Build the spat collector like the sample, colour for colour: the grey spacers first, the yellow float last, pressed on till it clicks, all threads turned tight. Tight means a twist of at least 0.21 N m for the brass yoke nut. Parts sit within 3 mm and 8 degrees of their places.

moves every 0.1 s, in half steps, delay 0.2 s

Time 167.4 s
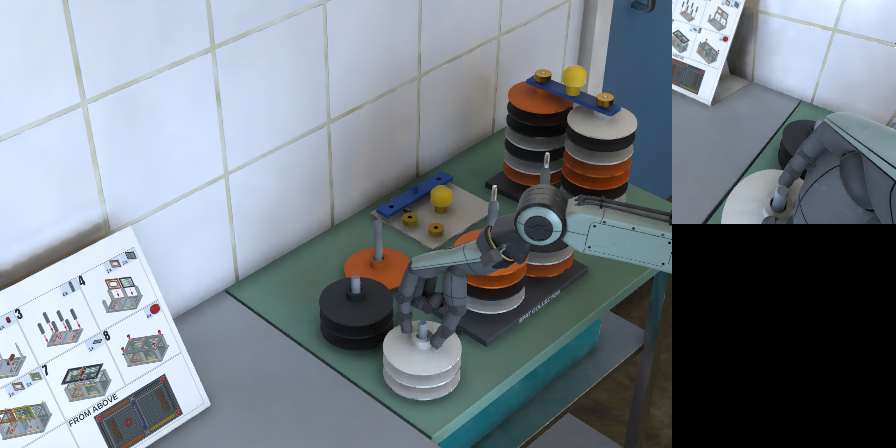C536 R524782563475591468422501563018t520530648i520582650m508552589r487548579e647729542

Rt500504500i501494500
Rt500501500i500497499
Rt500506499i500493498m500500498r500500498
R500496500t500511497i501489496m500500496r500500496
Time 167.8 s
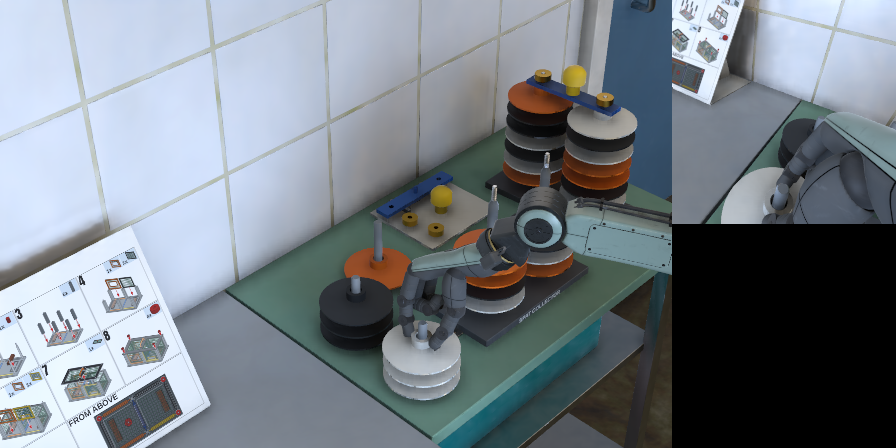C536 R524782563474591468422500563015t520531649i521578651m508552589r487548579e647729541

R500474500t501513497i502489497
R500446500t501514497i502488497m500500496r500500496
R500424500m500500496r500500497
R503412502m500500496r500500497
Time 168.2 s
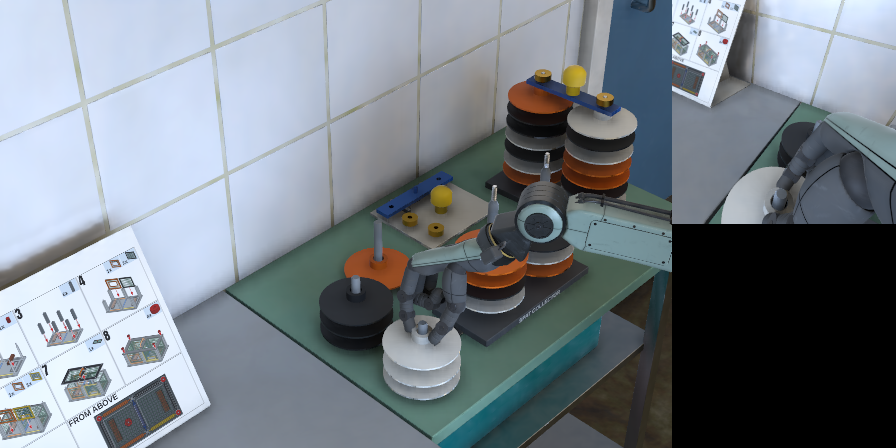C536 R524777563474591468423500563013t520532649i521577650m508552585r487548575e647729541

R511404512t501512497i502487497m500500496r500501497
R521400523
R530404535500500500500m500500496r500501497
R538410545
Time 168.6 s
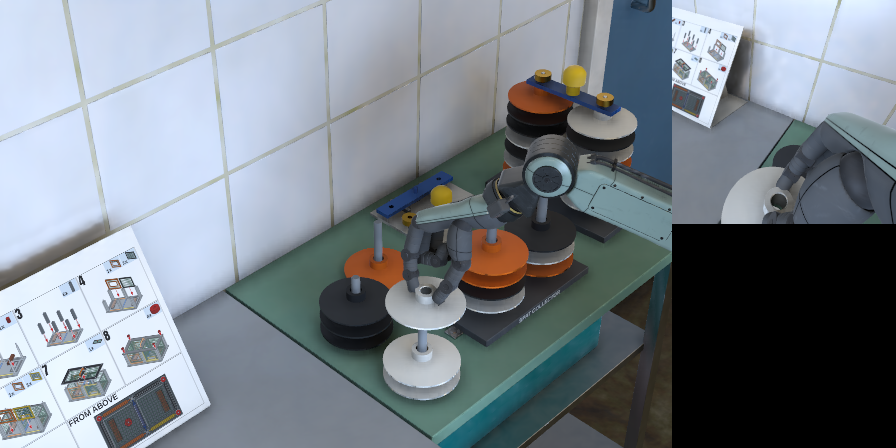C536 R527756565474591468423500563013t520533649i521577650m508552580r487549571e646729542

R546414552m500501497r500501497
R550420557501500498500
R553430563
R555436567m500501499r500501499
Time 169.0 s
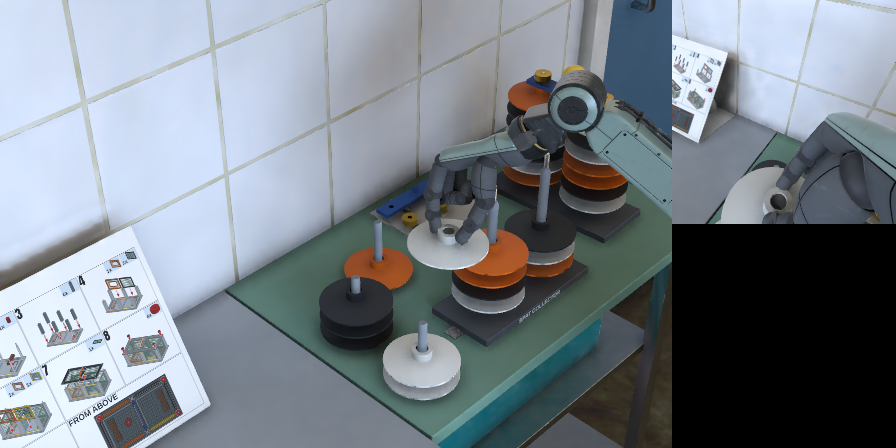C536 R536737576474591469423500564013t520533649i521577650m508553577r486550568e643729543

R558446574
R564460579
R566474583
R568488584
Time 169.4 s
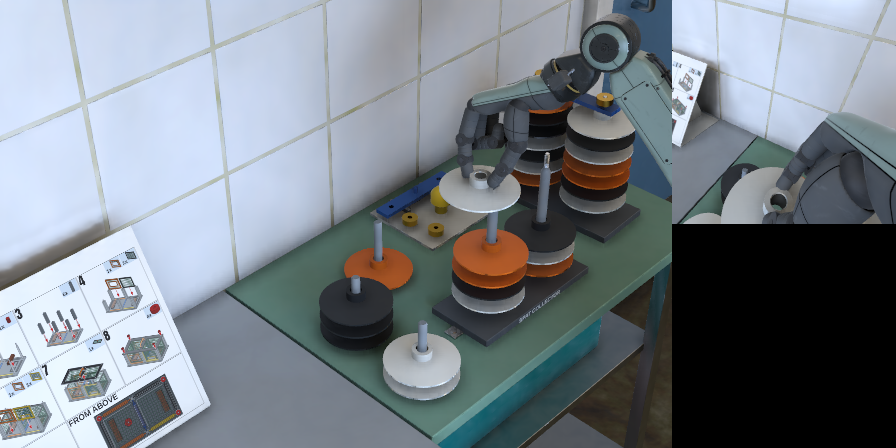C536 R550725592474591469423500564014t520533649i521577650m508554576r486551567e638729548

R571502584
R571514584
R568524580
R563530572500498500500
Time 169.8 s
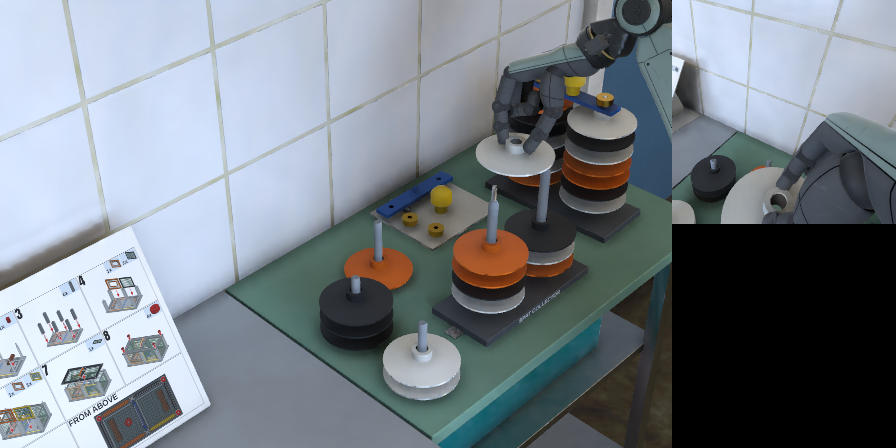C536 R565725611474591469423500564014t520533649i521577650m508554576r486551567e638729554

R551530555
R533528534
R514518516
R504506505
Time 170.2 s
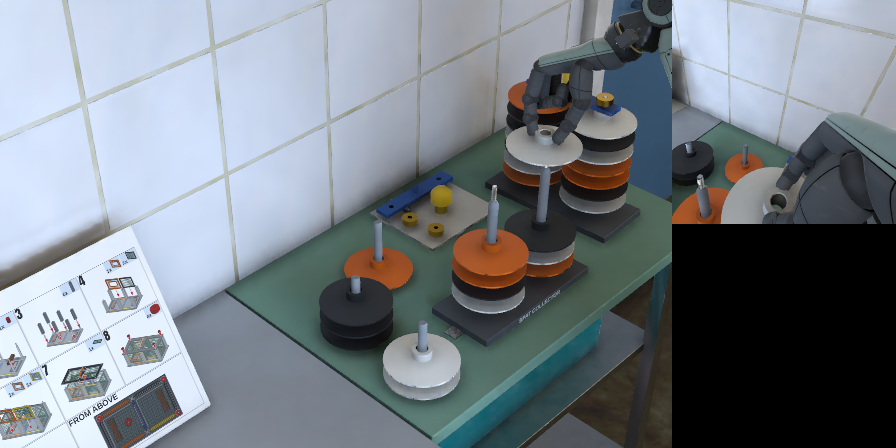C536 R576731623473591468422499563014t520533649i521577650m508554576r486551567e640728557

hold
hold
R500512500
R501526498
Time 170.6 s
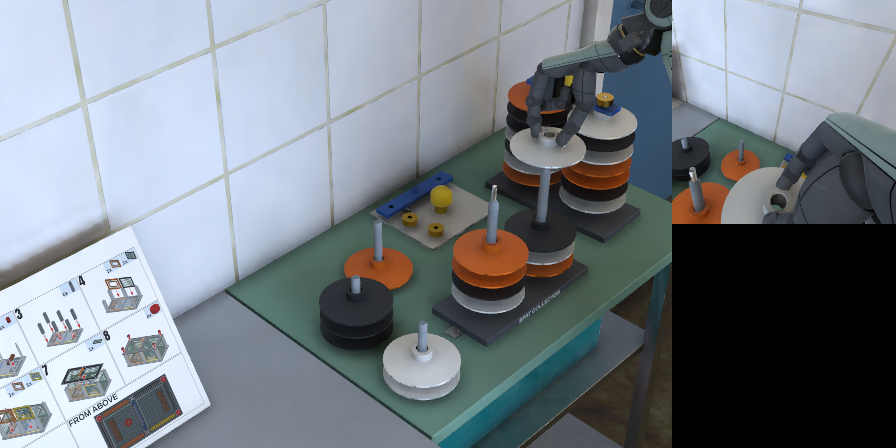C536 R577732624474591469422500563014t520533649i521577650m508554576r486551567e640728557

R501534498
R500536500
R500540500
R500548500
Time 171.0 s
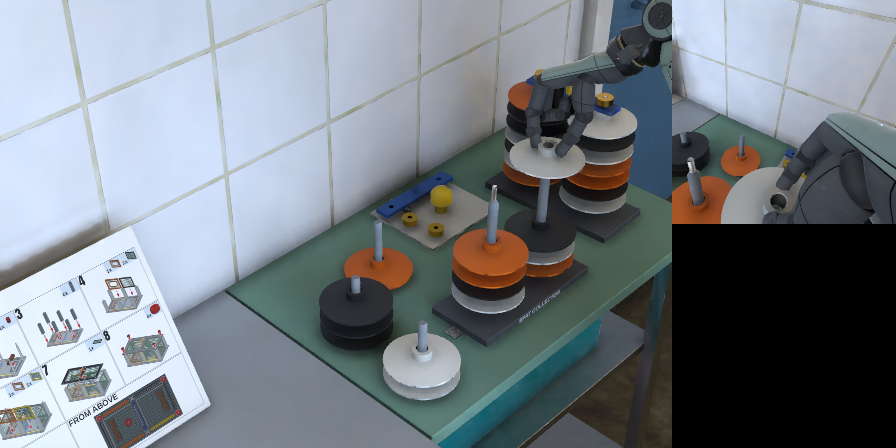C536 R577739623474591468422500563014t520533649i521577650m508554576r486551567e641729554

R500562500
R500576500
R500580500
R501574498
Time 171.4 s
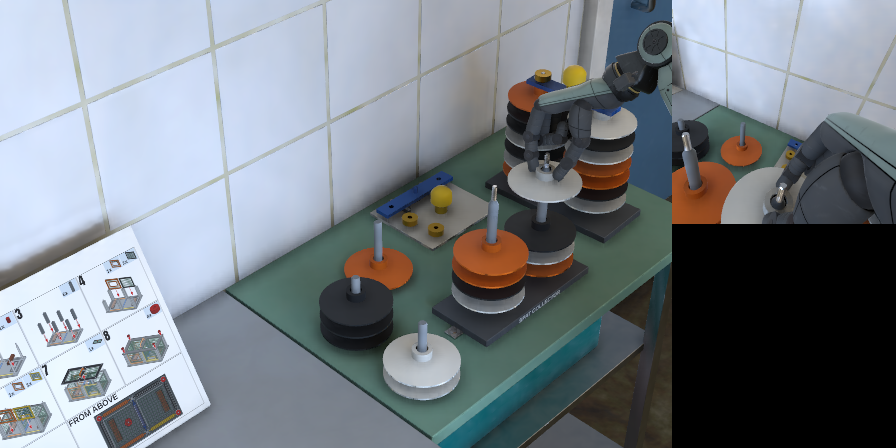C536 R577753624474591468422500563014t520533649i521577650m508554576r486551567e642729548

R501554498
R500536500t502510498i501491497
R500520500t500503499i500497499
Rt500499500i500501500
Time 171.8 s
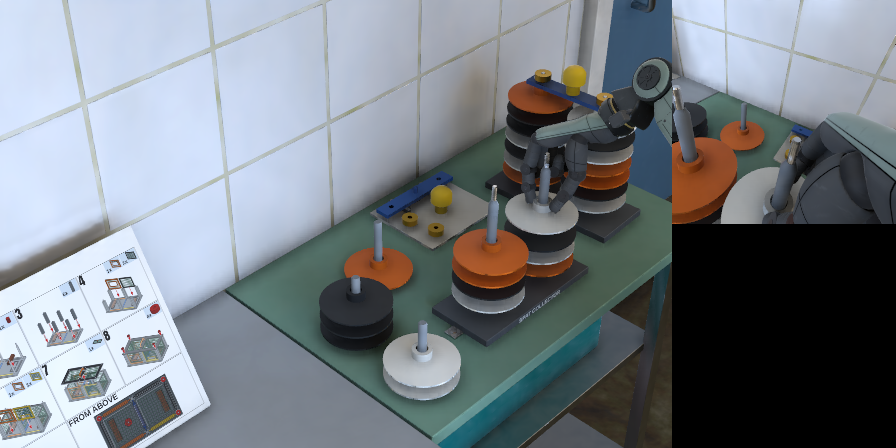C536 R577766623474591468422500563014t520533649i521577650m508554576r486551567e643729545

R500502500
Ri500501500
Rt500499500
Rt500497500i500503500
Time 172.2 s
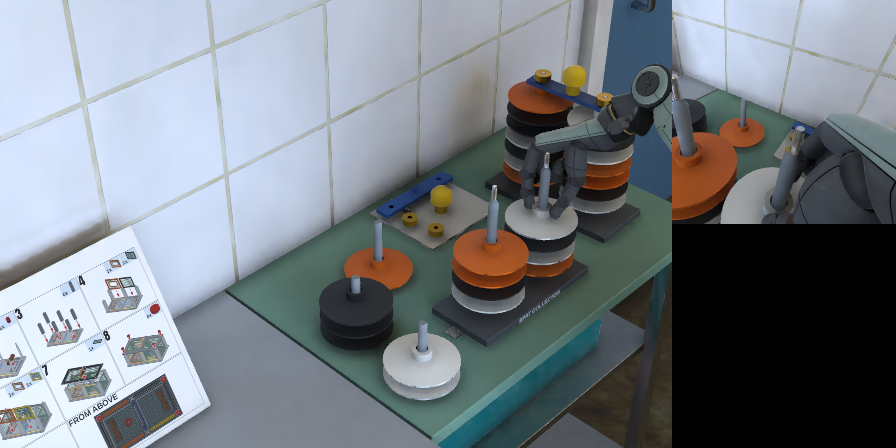C536 R577767623474591468422500563016t520531649i521579650m508554576r486551567e643729545

Rt499493500i499508500m500499504r500499503
Ri499508500m500499507r500498507
Rt500496500m500500507r500498509
Rt500499500m500500507r500498508
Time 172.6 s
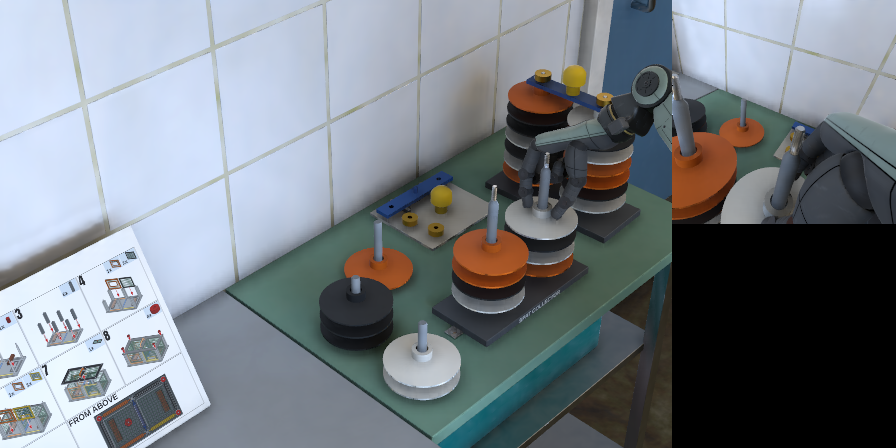C536 R577767623474591469422500563025t519526649i520585650m508553579r487550570e643729545

R500494500t500501500m499500506r500499505
R500470500i500499500m499499506r500500503
R500444500497500501500
R502418501r500500501
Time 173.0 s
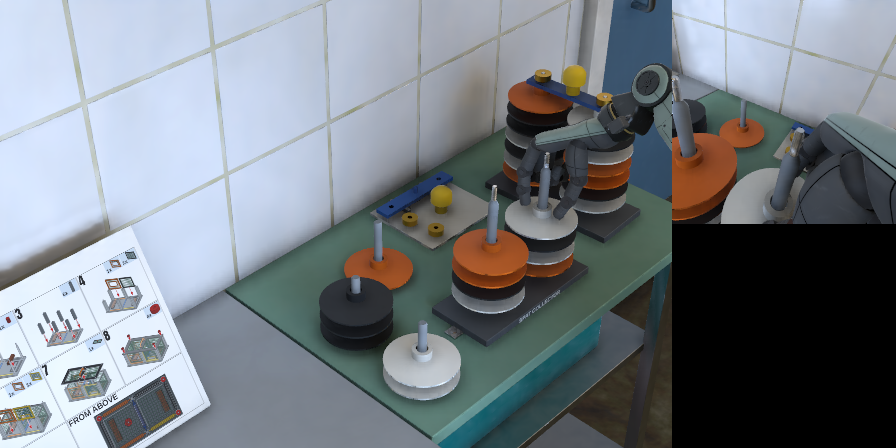C536 R577764623474591469422500563026t520525649i520587650m508553588r487548579e643729545

R502402501496498502500
R501396498495498504500
R495402492495498504500
R485422479496498502500
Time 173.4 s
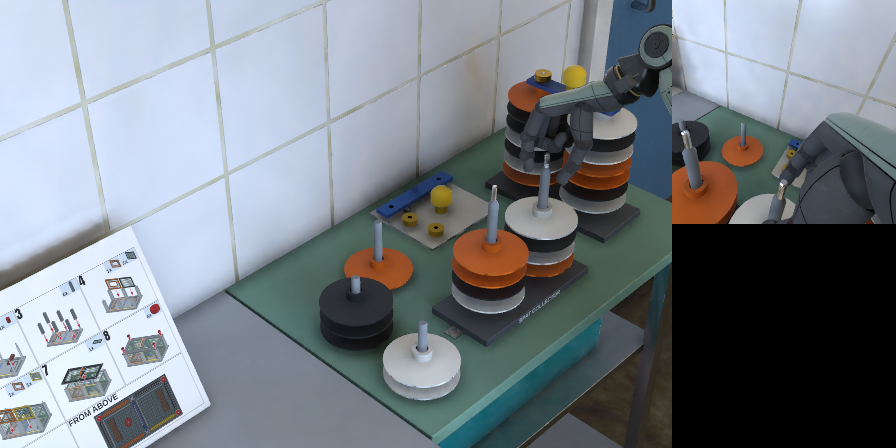C536 R577743623472590466422500563025t520525649i520587650m508552589r487548579e642729552

R471446463496498502500
R453470443494498501500
R439486427
R431500422498498503500
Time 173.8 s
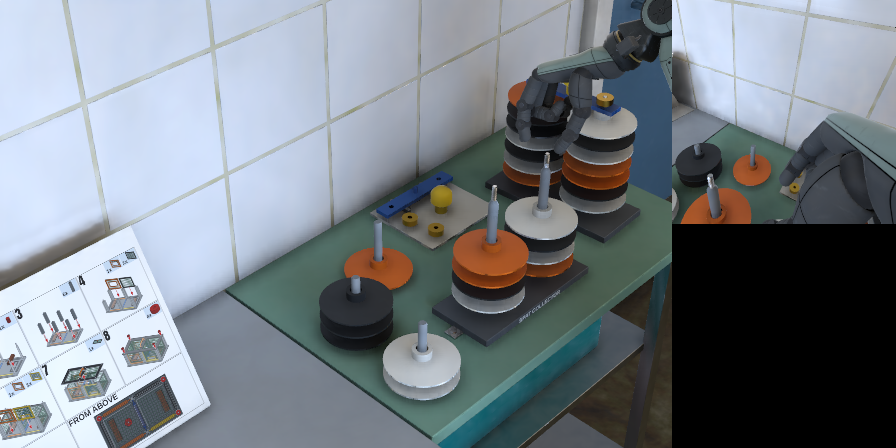C536 R571731615472589464422500562025t519525649i520587650m508552589r487548579e640729553

R429510421
R429518421
R429524421
R431530422500500500500
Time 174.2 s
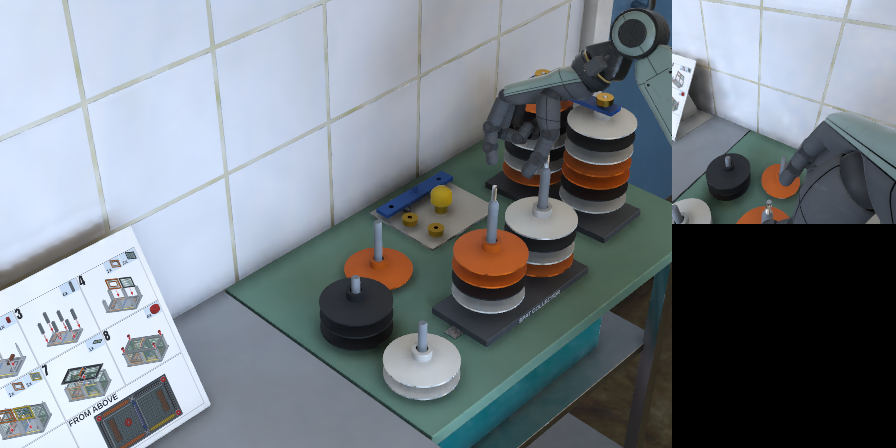C536 R555732597471588463421500561025t519525649i520587650m508552589r487548579e642729545

R432536423
R434544428502502501500
R437554431503502499500
R441562435504502498500
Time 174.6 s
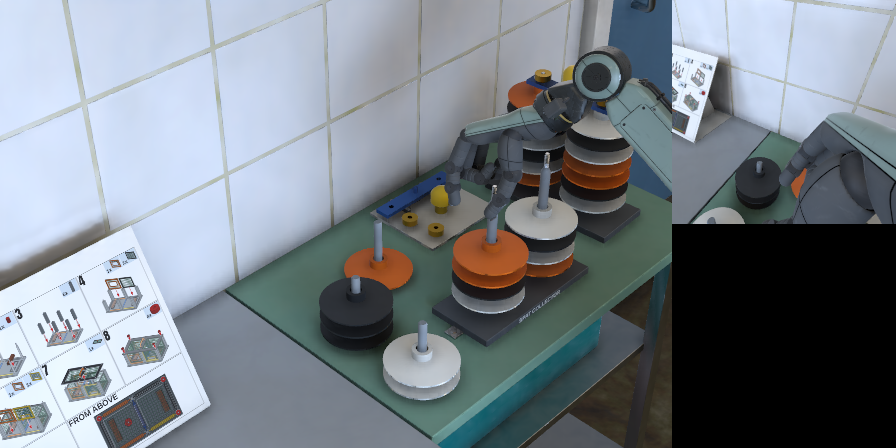C536 R540740580472589463421501562025t520525649i520587650m508552589r487548579e645729542

R447572441506502499500
R455584451506502499500
R465594462504502498500
R476600474504502498500
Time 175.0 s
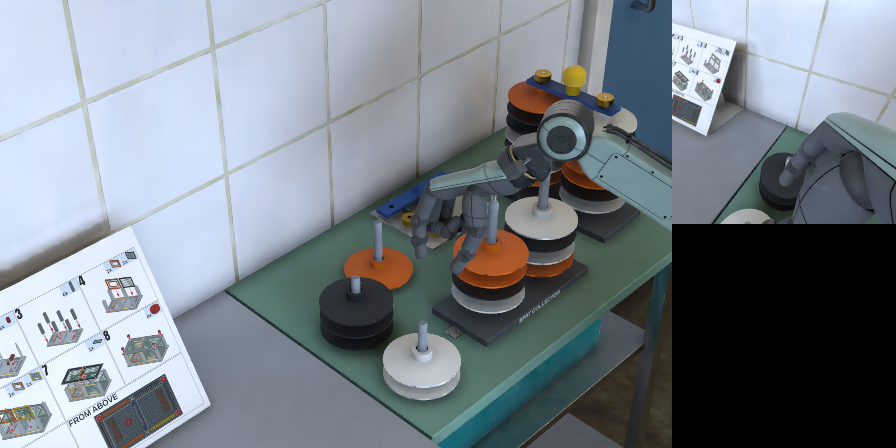C536 R528756567474591467422500562025t520525649i520587650m508552589r487548579e646729542

R484600483506502499500
R494586491506502499500
R499564497504500498500
R502534501
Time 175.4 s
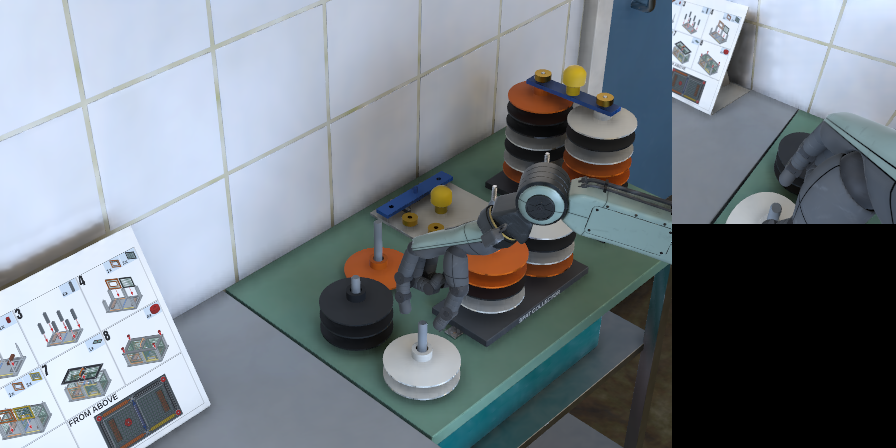C536 R524777563476592470422500563025t520525649i520587650m508552589r487548579e647729542

R499510502
hold
R500500500
R500502500
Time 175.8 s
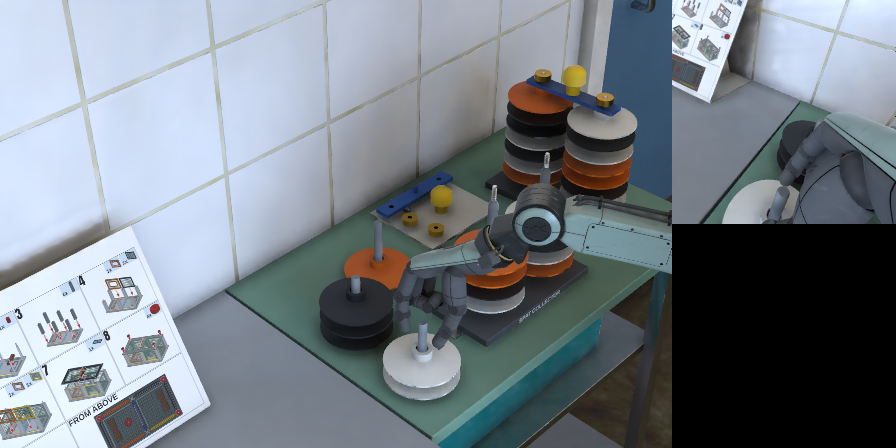C536 R524781563477593471422500563025t520525649i520587650m508552589r487548579e647729542

R500516500
R502532501t500502500i500497500
R502534501t500505500i500493500
R499528502
R499518502t500505500i500493500
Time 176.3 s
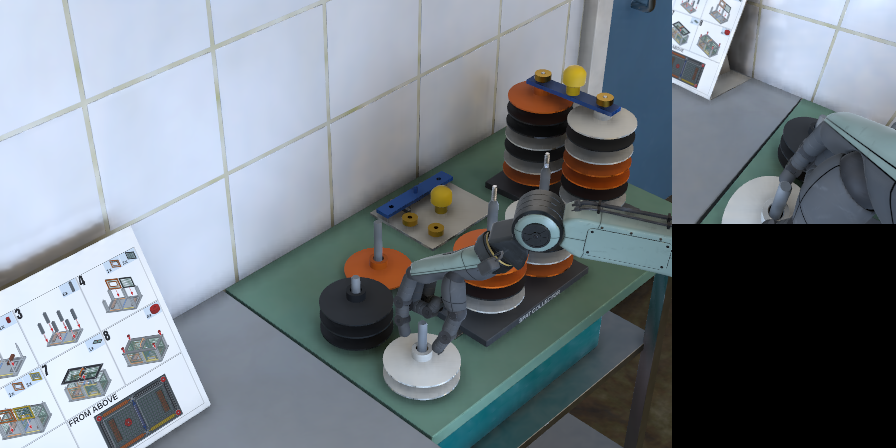C536 R524786563477593471422500563024t520526649i520586650m508552589r487548579e647729542

R500508500t500504500i501493500
Rt500504500i501493500
Rt500501500i500496499
Rt500506498i500493497m500500498r500500499
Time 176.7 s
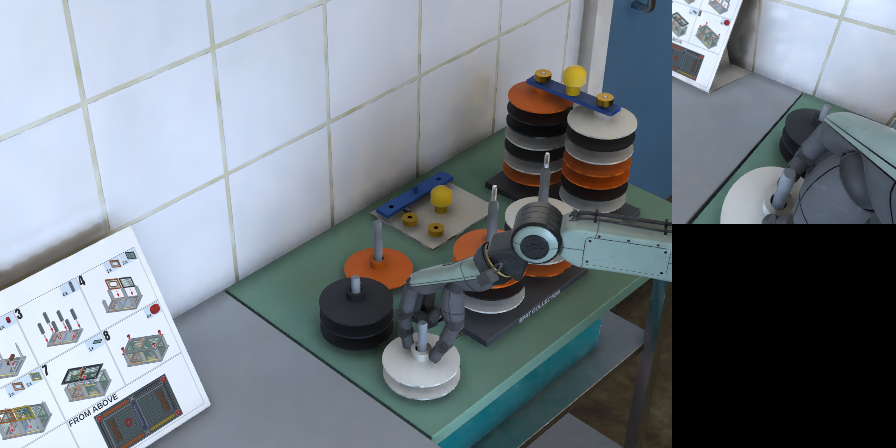C536 R524789563477593471422500563015t520531649i521578651m508552589r487548579e646729542

Rt501512497i502489496m501500496r500500496
R500496500t501514496i502488496
R500476500m500500496r500500496
R500452500t501513497m500500496r500500497
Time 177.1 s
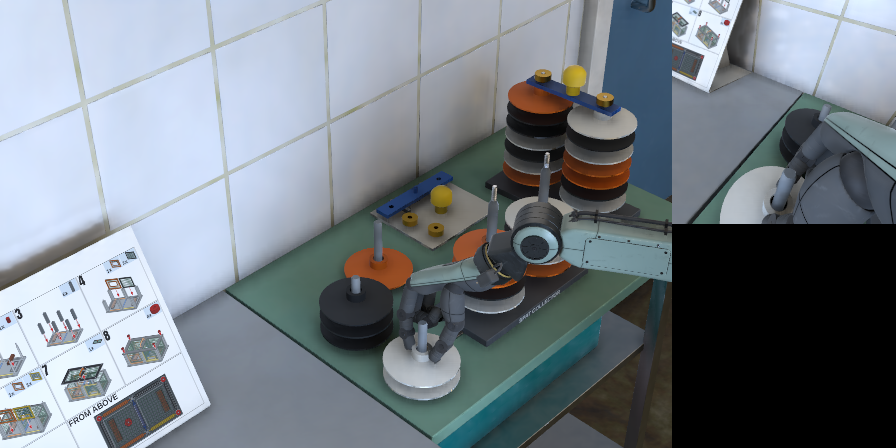C536 R524789563477593471422500563014t520531648i521576650m508553587r487548577e646729542

R500434500m500500496r500500497
R500422500m500500496r500501497
R502420501
R503422502m500500496r500501497
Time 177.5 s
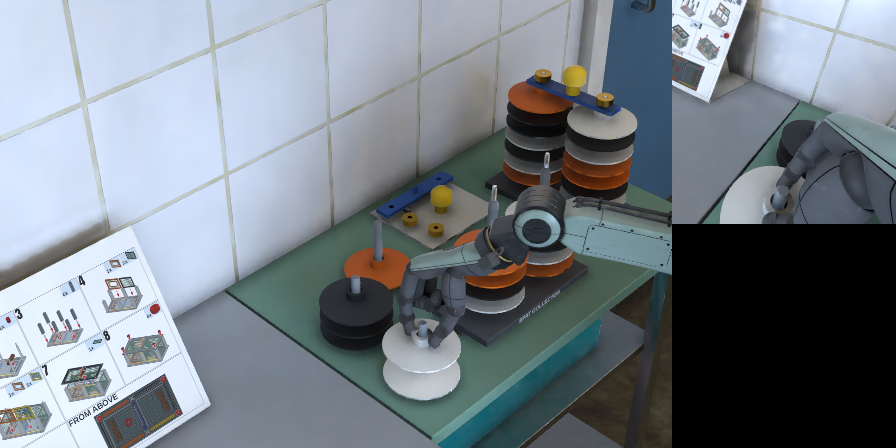C536 R524777563476593471422500563013t520532648i521576650m508553582r487548573e647729542

R510420514
R520414524m500500497r500501497
R527412533m500501498
R531414538
